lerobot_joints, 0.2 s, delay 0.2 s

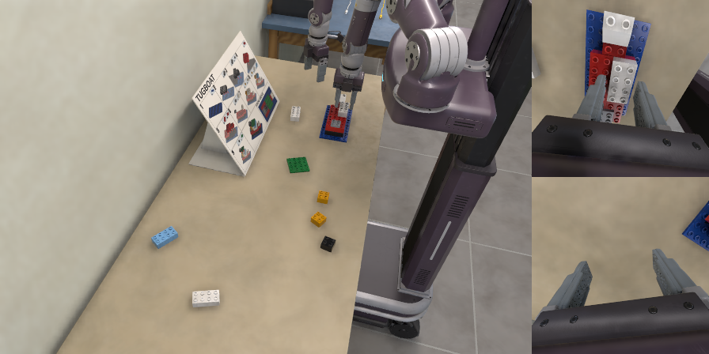R joints 24 55 28 90 -2 7 -63, 388 -340 84, -1 0 -100, -65 76 0, 85. L joints -63 70 3 93 0 13 154, 248 -175 80, 0 0 -100, -100 -2 0, 40. Torso joints 832. Base. Camera 196 1093 954, 18 -68 -71, -96 -27 2
{"right_j1.pos": 24.4, "right_j2.pos": 54.8, "right_j3.pos": 27.6, "right_j4.pos": 90.4, "right_j5.pos": -2.1, "right_j6.pos": 7.4, "right_j7.pos": -62.9, "right_grip.pos": 91, "left_j1.pos": -62.7, "left_j2.pos": 70.4, "left_j3.pos": 3.4, "left_j4.pos": 93.0, "left_j5.pos": 0.2, "left_j6.pos": 13.3, "left_j7.pos": 153.8, "left_grip.pos": 43, "t1.pos": 831.8, "forward.pos": 0.0, "left.pos": 0.0, "turn_left.pos": 0.0}

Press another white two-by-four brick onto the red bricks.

{"right_j1.pos": 12.2, "right_j2.pos": 52.9, "right_j3.pos": 29.0, "right_j4.pos": 92.7, "right_j5.pos": -1.2, "right_j6.pos": 5.8, "right_j7.pos": -38.5, "right_grip.pos": 91, "left_j1.pos": -57.7, "left_j2.pos": 61.1, "left_j3.pos": 9.2, "left_j4.pos": 107.1, "left_j5.pos": 1.3, "left_j6.pos": 2.6, "left_j7.pos": 142.4, "left_grip.pos": 57, "t1.pos": 831.7, "forward.pos": -0.2, "left.pos": 0.0, "turn_left.pos": 0.0}
